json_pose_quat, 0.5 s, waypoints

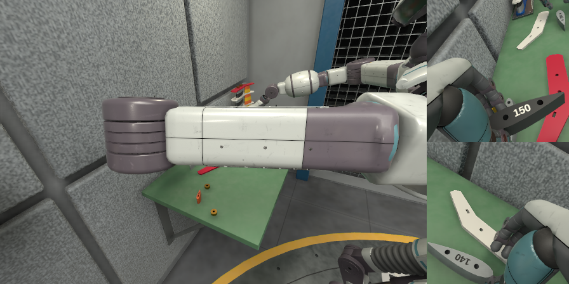R 839 -364 872, -4 11 -99, 95 31 0, 41, tips 21 28 154, 33 89 155, 9 89 155. L 827 185 938, -7 -8 -99, -70 72 -1, 23, tips 21 -34 153, 35 -78 154, 10 -77 154. Base. Camera 136 640 1422, 65 -59 -49, -70 -71 -8
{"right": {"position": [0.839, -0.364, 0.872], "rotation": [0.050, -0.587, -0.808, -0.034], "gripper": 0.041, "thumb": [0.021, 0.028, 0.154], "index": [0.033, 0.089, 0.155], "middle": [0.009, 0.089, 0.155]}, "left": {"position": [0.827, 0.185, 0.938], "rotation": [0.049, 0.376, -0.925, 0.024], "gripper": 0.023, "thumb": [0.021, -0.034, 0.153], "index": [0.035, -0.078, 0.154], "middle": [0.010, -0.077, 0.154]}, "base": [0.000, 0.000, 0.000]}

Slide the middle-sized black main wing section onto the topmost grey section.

{"right": {"rotation": [0.049, -0.587, -0.808, -0.033], "thumb": [0.021, 0.027, 0.154]}, "left": {"position": [0.782, 0.040, 1.067], "rotation": [0.047, 0.570, -0.819, 0.037], "gripper": 0.008, "thumb": [0.025, -0.069, 0.140], "index": [0.031, -0.059, 0.147], "middle": [0.008, -0.060, 0.146]}}
